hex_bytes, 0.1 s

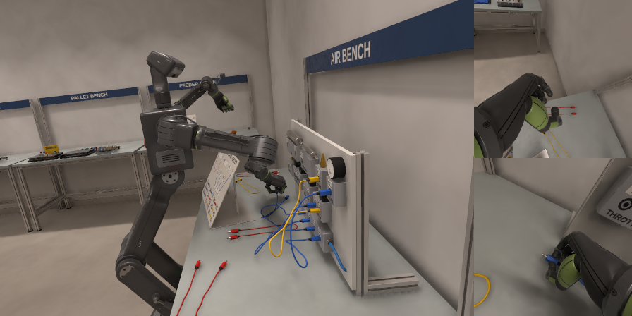R 138 530 1280, 1 95 31, 100 -3 6, 1, tips 18 34 106, 19 56 108, 7 43 66, -10 40 58, -21 40 53. L -35 143 1690, 64 73 -26, 1 -34 -94, 14, tips 17 -27 106, 18 -67 108, 6 -43 74, -9 -41 66, -22 -39 60. Base. Camera 554, -3 25 97, 99 11 0

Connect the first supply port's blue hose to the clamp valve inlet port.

8057EB78282C83C8BAFFF8037F380D80080D80E800800800800800800800800800800800800800800800DC9800800800800800800800800800800800800800800800800800800
